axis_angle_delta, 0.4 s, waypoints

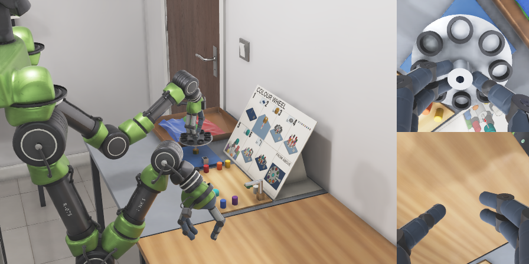R 446 -324 142, 9 0 -100, -77 64 -7, 40, tips 0 -29 145, 12 27 146, -12 28 147. L 693 380 107, 0 0 -100, 76 65 0, 19, tips 0 17 145, 12 -20 147, -12 -18 147. Base. Camera 15 -1468 972, 32 86 -40, 93 -36 -2

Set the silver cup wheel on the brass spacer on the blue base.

right position: 0.0 0.0 0.0; rotation: 1.00 0.06 -0.02 0.1; gripper: 3.9; thumb: 0.0 0.0 0.0; index: 0.0 -0.1 0.0; middle: 0.0 0.0 0.0
left position: 0.0 0.4 0.0; rotation: 0.67 -0.70 -0.25 0.1; gripper: 0.4; thumb: 0.0 -0.9 -0.3; index: 0.0 0.8 -0.3; middle: 0.0 0.7 -0.2
base: 0.0 0.0 0.0
